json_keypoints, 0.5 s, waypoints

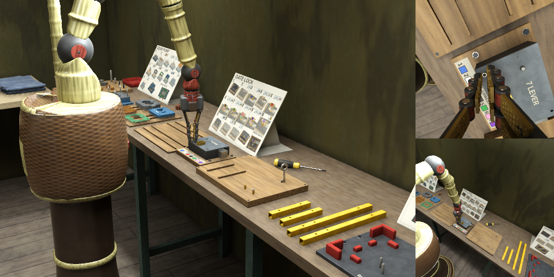R 480 71 71, 0 0 -100, 99 -13 0, 8. Base. Camera -19 -1983 801, 25 91 -33, 96 -27 -1
{"arm": {"points": [479.7, 70.8, 190.5, 466.2, 72.6, 70.5, 493.5, 69.1, 70.6]}, "base": [0.0, 0.0, 0.000]}

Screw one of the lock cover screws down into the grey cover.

{"arm": {"points": [476.0, 73.2, 190.0, 463.3, 90.1, 70.0, 488.4, 55.8, 70.0]}, "base": [0.1, -0.2, 0.000]}
